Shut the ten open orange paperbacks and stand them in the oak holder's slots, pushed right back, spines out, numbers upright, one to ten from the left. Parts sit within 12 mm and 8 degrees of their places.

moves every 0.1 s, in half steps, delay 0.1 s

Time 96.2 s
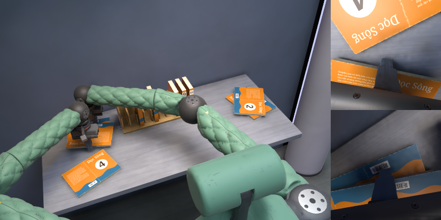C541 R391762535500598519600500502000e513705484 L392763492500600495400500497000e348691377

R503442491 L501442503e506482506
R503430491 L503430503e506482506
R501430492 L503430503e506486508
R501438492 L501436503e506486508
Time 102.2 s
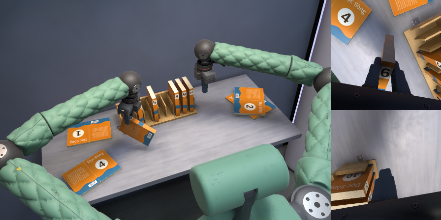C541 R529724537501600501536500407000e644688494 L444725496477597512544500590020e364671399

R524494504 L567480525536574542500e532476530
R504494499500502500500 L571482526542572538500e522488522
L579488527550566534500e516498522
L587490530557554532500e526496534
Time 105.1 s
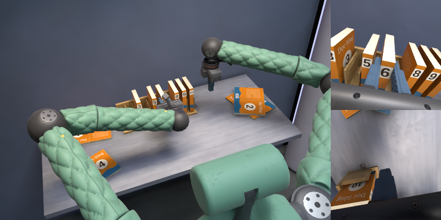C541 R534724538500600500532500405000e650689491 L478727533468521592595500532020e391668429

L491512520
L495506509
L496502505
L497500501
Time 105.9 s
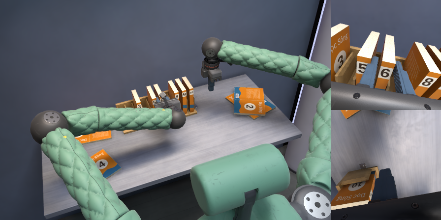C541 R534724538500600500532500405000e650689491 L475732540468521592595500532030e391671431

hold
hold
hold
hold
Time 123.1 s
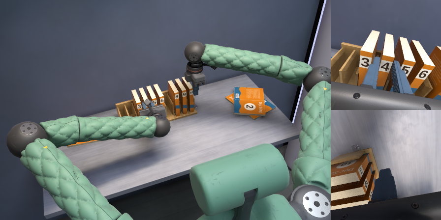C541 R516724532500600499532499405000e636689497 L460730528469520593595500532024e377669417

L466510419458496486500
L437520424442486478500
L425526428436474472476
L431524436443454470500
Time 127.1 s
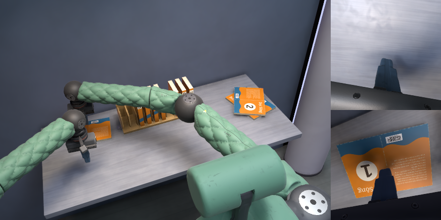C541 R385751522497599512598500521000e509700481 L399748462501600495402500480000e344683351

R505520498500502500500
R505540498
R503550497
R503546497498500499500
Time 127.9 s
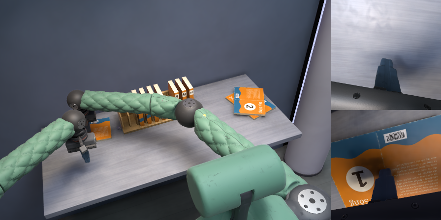C541 R385763522498599512598500520000e510708482 L399749462501600495402500480000e344683351

R514502465e504506501
R516502453e509510505
R517502449e504510506
R519502451
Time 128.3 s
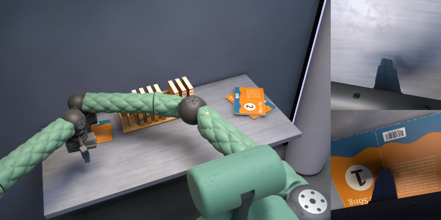C541 R387763516497599512598500520000e514706485 L399748462501600495402500480000e344683351

R514502460 L503496499
R509500473
R506490483
R504478493
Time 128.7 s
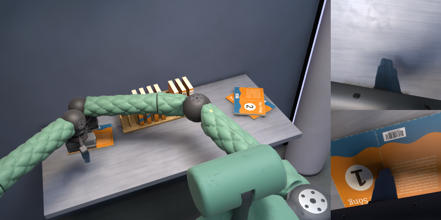C541 R389763509497599512598500520000e517706487 L399748461501600495402500480000e343683351

R503466503
R501462515 L503496503
R498462542 L501496522
R496462566 L499496546
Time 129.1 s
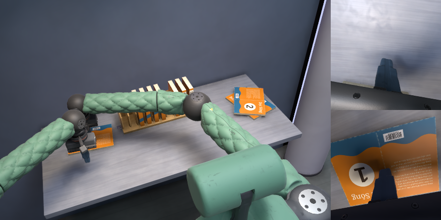C541 R389758510498599512598500520000e517704487 L399748462501600495402500480000e344683351

R496462579e452494467 L496496579499498502500e520480579
R497464577e446494460 L494498597e525480593
R497468564e444500460 L496496585e525488582
R499476546e450506462 L498496554e517496556
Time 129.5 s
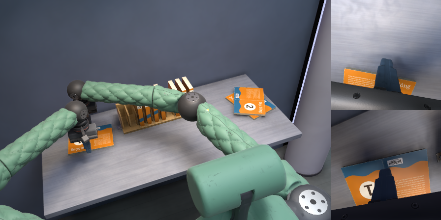C541 R388751525498599511598500520000e511701483 L397748477501600494402500480000e347679365

R501482522 L500494523
hold
L503496499
hold
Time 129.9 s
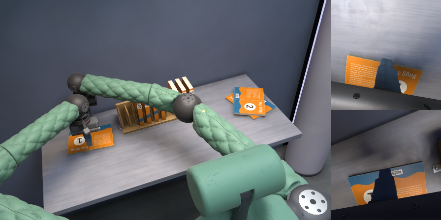C541 R387748532498599511598500520000e508699480 L397748484501600494402500480000e349678371

hold
R503502499 L502500501
R501514498 L501514504
R500532500502500501500 L499530508
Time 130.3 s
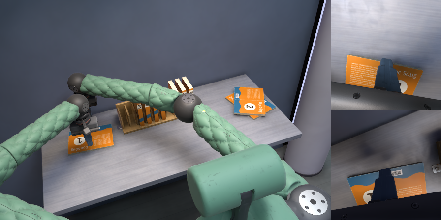C541 R387748532498599511598500520000e508700480 L397749485501600495402500480000e349678371

R499548502 L498546512
R501554503 L499554510
R503550499 L501550504e501522522
R503540497 L504540501e502514518
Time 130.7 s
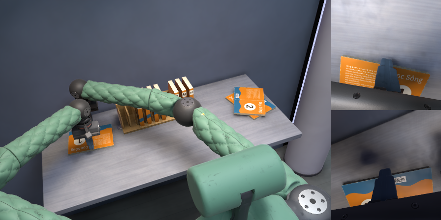C541 R387758533498599512598500520000e507705481 L396758487501600494402500480000e349682374

R506528496 L504526499502502501500
R506516496 L502516501
R505504491 L500506506
R505500487 L501500511
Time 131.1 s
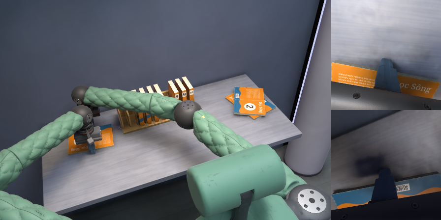C541 R387765533498599512598500520000e508709481 L396765488501600495402500480000e349683375

R506496489 L501496509
R505496491 L502494507
R503488491e476502483 L501486504
R501476490e475496481 L501474504
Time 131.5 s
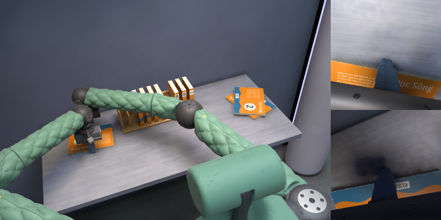C541 R387766531497599513598500520000e509710482 L396766489501600495402500480000e350684377

R501456490e475486479 L501456503
R504444489e473486480 L501444503
R503436491e470486477 L501436503
R503434491e472484476 L501434504
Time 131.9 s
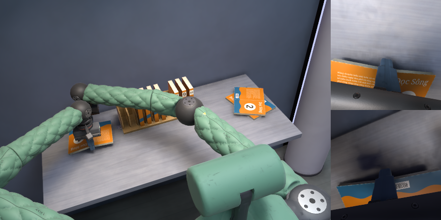C541 R387759531497599513598500520000e510704482 L396759489501600494402500480000e350681376

R503438492e469484474 L501436504
R503448492 L501446504
R503462492 L501460503
R503474491 L501472503
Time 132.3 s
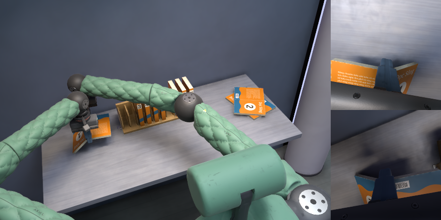C541 R387747531497599513598500520000e509699481 L396747489501600494402500480000e351677375

R503486492
R503492492
hold
hold
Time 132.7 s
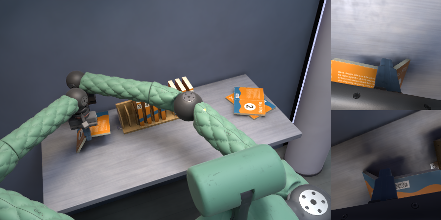C541 R387744531497599513598500520000e509697480 L396744489501600494402500480000e351676374

R503496492 L502494501
hold
hold
L503498499
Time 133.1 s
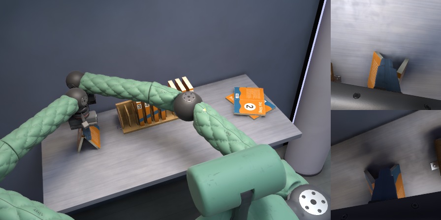C541 R387744531497599513598500520000e508697480 L396744489501600495402500480000e351676374

R503496499
L501498496
R502496505 L503498491
R502494511 L503496486500500500540
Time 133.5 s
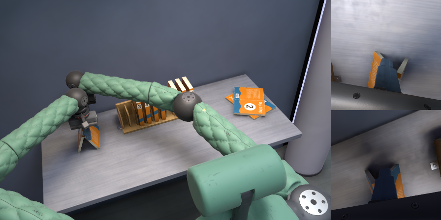C541 R387744531498599512598500520000e508697480 L396744489501600495402500480000e351676374

R502476507 L496494486500500500540
R502456501 L488496492500500500540
R505448498 L485496495500500500540
R507454498 L487496495500500500540
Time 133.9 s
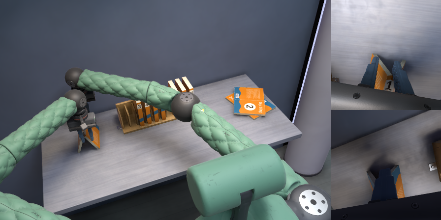C541 R386740533498599512598500520000e506696478 L394744487501600495402500480038e350677372

R505472498 L492496497500500500522
hold
hold
hold
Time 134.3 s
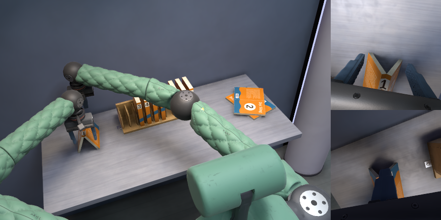C541 R387734533498599512598500520000e505693477 L392744487501600495402500480079e349678371

R505496498
hold
L503496497
R505496498
hold
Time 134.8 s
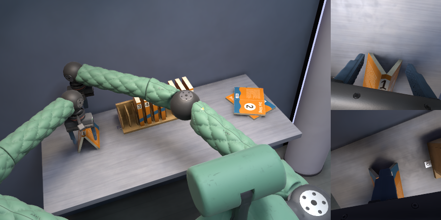C541 R387734533498599512598500520000e505693477 L392744487501600495402500480079e349678371

L504494499
hold
L503496499
R516496495500502500500 L497502509508500503500e502504507
R537494490500506500500e523502518 L492508529521500505500e499508502
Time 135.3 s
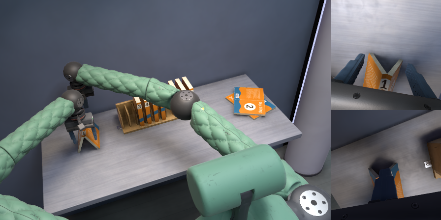C541 R387734533498599512598500520000e506693477 L392744487501600495402500480079e349678371

R567494483500510500500e563498545 L490510543530498506500
R596492473497514501500e597498563 L486512546532498507500
R612492468497518501500e612504563 L489510539528500505460
R623492468498520499500e612504557 L495504520516500503460
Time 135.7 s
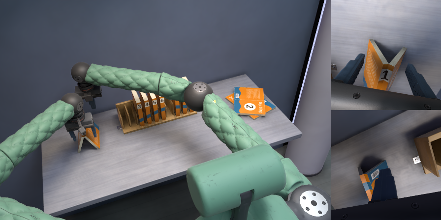C541 R399734529498599512599500513000e523691488 L390747495497599513402500479079e348679369

R611494466496516499500e595508543 L499498504506500502460
R587494475496512499500e571508528 L499496497502500501460
R557496481498510499500e539508515 L501498498500500500472
R527498490
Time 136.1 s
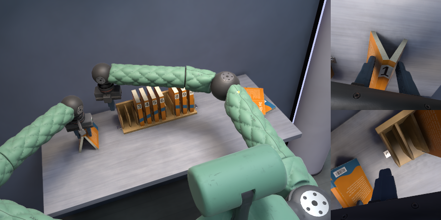C541 R422732523499599512600500501000e547689499 L389747497496598521402500480039e348680367

hold
hold
L503502499
L503502499500500500494
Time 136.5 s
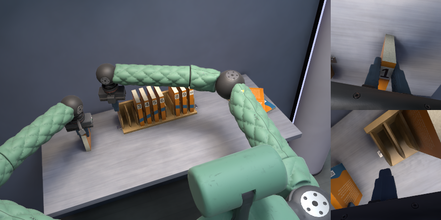C541 R425732522500599511600500499000e550689500 L389747497496598520402500480020e348680368

R503496499
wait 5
R500498500
hold
hold
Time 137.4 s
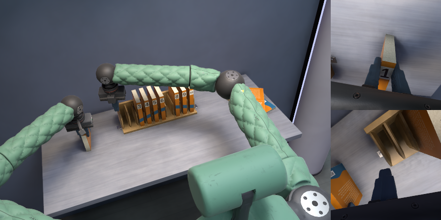C541 R425732523500599511600500499000e550689500 L389747497496598521402500480020e348680367

hold
R522496493500502500500 L503492499
R546494484498506499500 L505480498500504500500
R581492479497512501500 L515462493500516500500
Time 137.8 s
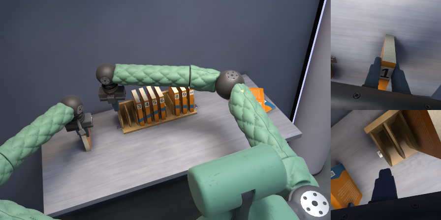C541 R426733522500599511600500498000e551689500 L389747497496598520402500480020e348680368

R607490477497516501500e592504521 L528450486500532500500
R624490489497520501500e606502519 L543452474502556501500
R628490503498522499500e605506515 L553462467502576501500
R624492519498524499500e604512510 L558472465500586500500
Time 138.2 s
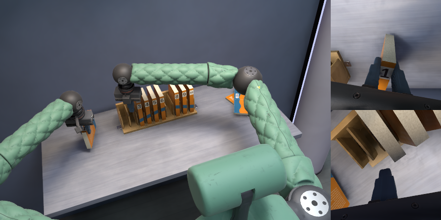C541 R446732519501599510599501487000e572689505 L394739494501598521400500504020e347679365

R624492532496524499500e604514506 L557478469500590500500
R624492538496524501500e601512501 L556478477500590500500
R622492538497524501500e601512496 L551476486500588500500
R626490539498524499500e600510492 L549476493499590504500
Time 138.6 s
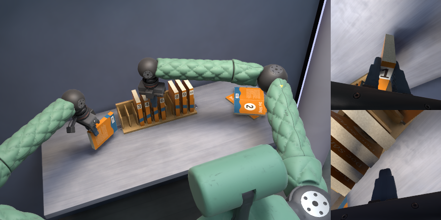C541 R472731525502600508596500470000e596690506 L405734488513598516423500563020e347681364

R622490537498522499500e591510489 L544476496497588509500
R624492540498522499500e592512485 L539478496493586521500
R622492537497522501500e589514482 L534478499493582532500
R621492537497524501500e586514478 L529478501498576542500
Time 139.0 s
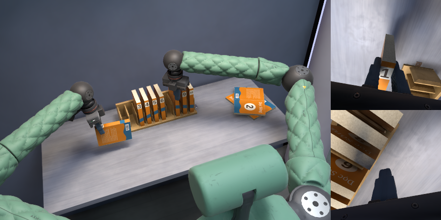C541 R499729533503600506589500455000e620691502 L414730487512599503478499598020e350678373

R623492536497524501500e582512475 L525480502505572546500
R619490534498522499500 L524476504513570549500
R619490536500522500500 L525476507518570546500e521470524
R620492539499524502500 L528476512523570544500e512476508
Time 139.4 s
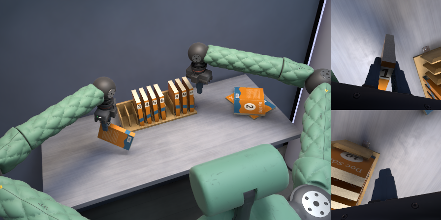C541 R525728541503600504580500440000e640692496 L420726488480598508533499594020e356670381

R622492538497524501500 L529478514529572539500e502490494
R621492537498522499500 L533482515535570535500e489508482
R619492536500522500500 L535484514540568533500e480522472
R619492536499524502500 L540490514550560532500e477534473
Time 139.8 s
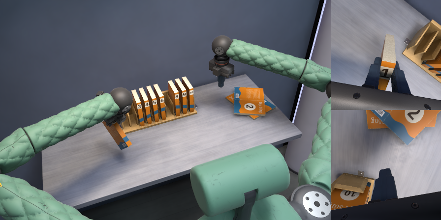C541 R550727550502600503568500427000e658695488 L426722491464583543576500565020e356667379

R618492538497524501500 L544494513558548528500e480542485
R612492536498522499500 L545498511561528525500
R607492534500520500500 L545500511562514523500
R609492535500520500500e534508474 L538502507553506518500
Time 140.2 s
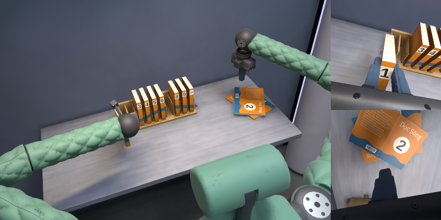C541 R576726558502600501555500416000e671697479 L435721495470550581594500534020e352674375

R612492536500522500500e532504473 L527498503539502511500
R613490534500522500500e530508474 L513496498523500506500
R610490531499522502500e524508479
R590490527499518502500
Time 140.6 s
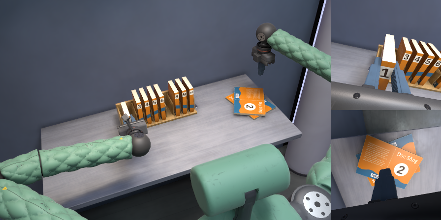C541 R600725566501600500541500409000e680699472 L441721496469520593595500532020e353680383

R560492516500512500500 L499496497502500501500
R531494508501506498500
R509496503
hold
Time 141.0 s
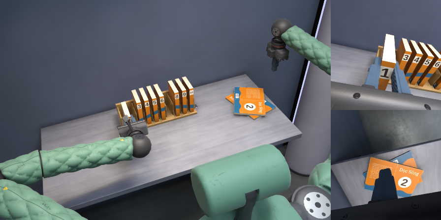C541 R614724570500600500532500405000e683700469 L442721496469519593595500532020e353680383

hold
hold
hold
R497496497
R495496496 L495498496
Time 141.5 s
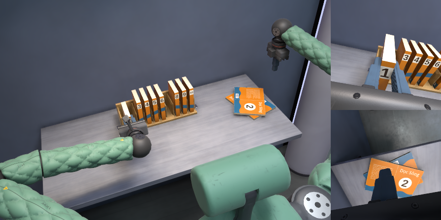C541 R615724571500600500532500405000e683700469 L442721496469519593595500532020e353680383

hold
R498494495
hold
R499496497
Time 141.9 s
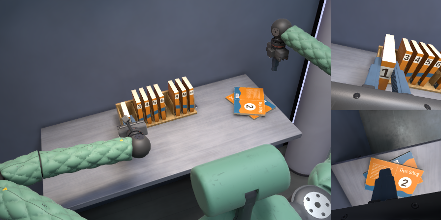C541 R614724571500600500532500405000e683699469 L441722496469519593595500532020e353681383

L497498501
L494500511501500498500
L489504526499500497500
L481510549498500499500
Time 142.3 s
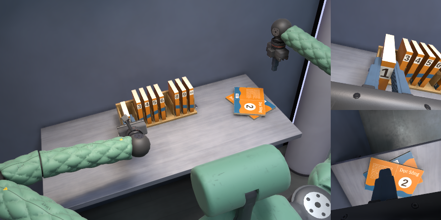C541 R614724571500600500532500405000e683699469 L441722498469520593595499532020e353681383

L475514568e511506531
L471518579e516508539
L470518581e517510542
L474520569e514518539
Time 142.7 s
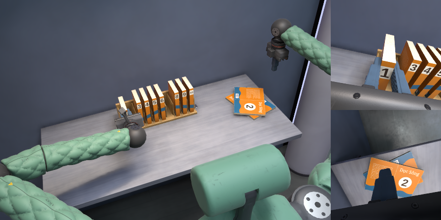C541 R614724571500600500532500405000e683699469 L435726513469521593595500532020e354682388

L479520554
L486518533
L492510518
L495506509
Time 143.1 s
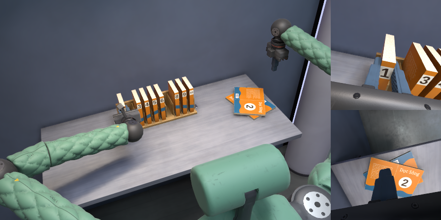C541 R614724571500600500532500405000e683699469 L432731524469521593595500532020e356685393

L496502505
hold
L498498499500500500510
L499498497500500500504
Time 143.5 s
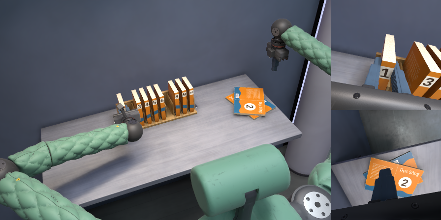C541 R614724571500600500532500405000e683699469 L431732526469521593595500532020e357686394

hold
hold
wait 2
L503494486
L508490471
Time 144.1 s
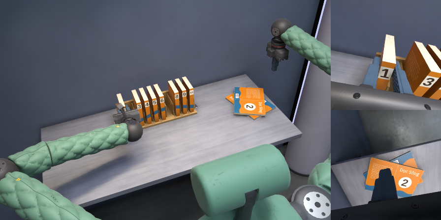C541 R614724571500600500532500405000e683699469 L431732526469521593595500532024e357686394

L516482448
L522474429e494488481
L526464418e495482477
L526458418e494482475
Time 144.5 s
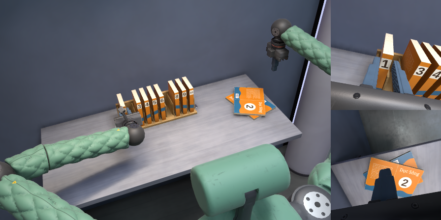C541 R614724571500600500532500405000e683699469 L434729516469521593595500532024e355684390

L520464435e496486482
L514472454
L506484477
hold
